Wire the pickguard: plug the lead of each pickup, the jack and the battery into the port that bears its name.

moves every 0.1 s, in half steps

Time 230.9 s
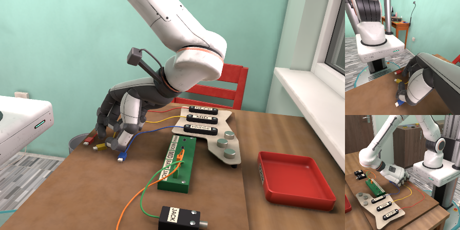C523 R467577390462589476447500585007t524547654i526593658m502559602r484557594l469556585e433457391

R496500499t500500499i500495497m500502502r500500499l501500499
Rt500498500i500496498m500503503r500501500l501500500
Rt500499500i500496498r500500499
Rt500503499i500493497m500502500r500500498l501500498
Rt501507498i501489496m500501497r500500496l502501496
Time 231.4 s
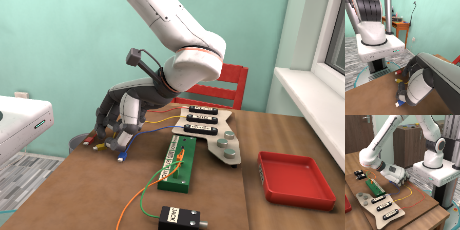C523 R467577390462589476447500585006t524548654i526591657m501560601r484557592l469556584e433457391

Rt501507497i501488495m501500495r500500496
R500490500t500503498i501492497m499500498r499500498
R501476501t500494501i500502500m499500502r499500501l501499501
R503468503t499485503i499510502m499502506r499500503l501500502
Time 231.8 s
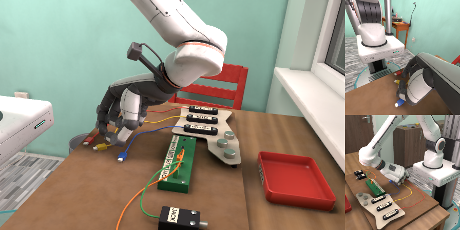C523 R468574390462589476447500585002t525549652i527587655m501559598r484557591l469556582e432456391

R503464503t499484503i499512502m499502506r500500503l501500502
R504464501i499508501m500502505r500500503l501500502
R504466501i499503500
R503474503i499501500m500500502
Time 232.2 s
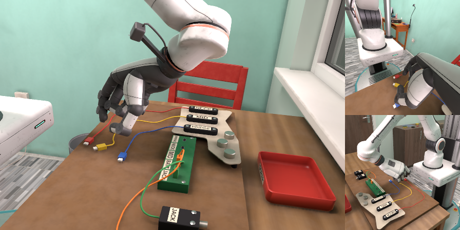C523 R469566391462590476447500585022t524536655i526598657m501561603r484557594l469556584e429454392

Ri499500500m500500502
R499498499i499500500m500501502
Ri499499500
Ri499499500
R497498500t500500501i498501502m498501501r499500500
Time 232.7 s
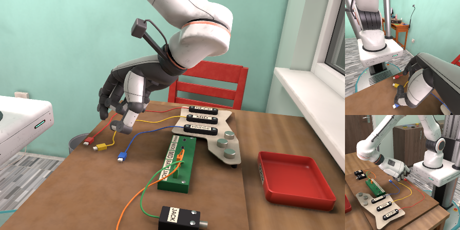C523 R469566391462589476447500585023t524535655i525599657m501561604r484557594l469556584e429454392

Rt500492511i498511513m499501513r499499506l502499501
Rt499474521i498529520m500516545r499502535l503495519
Rt502457519i503540516m502551567r498539570l500512554
Rt500461509i504529507m496577559r498578569l492556566
